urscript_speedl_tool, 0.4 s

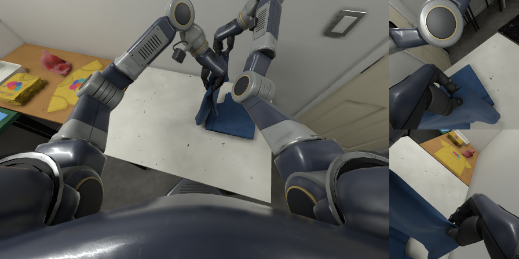R 116 371 557, 0 100 0, -97 0 26, 3, tips 16 32 125, 21 51 126, 2 50 126, -13 48 122, -28 49 110. L 65 371 366, 0 100 0, -97 0 26, 2, tips 16 -33 125, 21 -51 126, 8 -49 126, -13 -48 122, -28 -49 109. Base. Head 0 63. Camera 1474, 0 89 45, 100 0 0

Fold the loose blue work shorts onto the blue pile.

speedl(in_tool([0.000, 0.002, 0.000, 0.00, 0.00, 0.00]), a=5) # right
rq_move(255) # right
set_thumb([0.000, 0.000, 0.000]) # right
set_index([0.000, 0.000, 0.000]) # right
set_middle([0.000, 0.000, 0.000]) # right
set_ring([0.000, 0.000, 0.000]) # right
set_little([0.000, 0.000, 0.000]) # right
speedl(in_tool([0.000, 0.002, 0.000, 0.00, 0.00, 0.00]), a=5) # left
rq_move(254) # left
set_thumb([0.000, 0.000, 0.000]) # left
set_index([0.000, 0.000, 0.000]) # left
set_middle([0.000, 0.000, 0.000]) # left
set_ring([0.000, 0.000, 0.000]) # left
set_little([0.000, 0.000, 0.000]) # left
set_base([0.000, 0.000, 0.000])
set_head([0.00, 0.00])
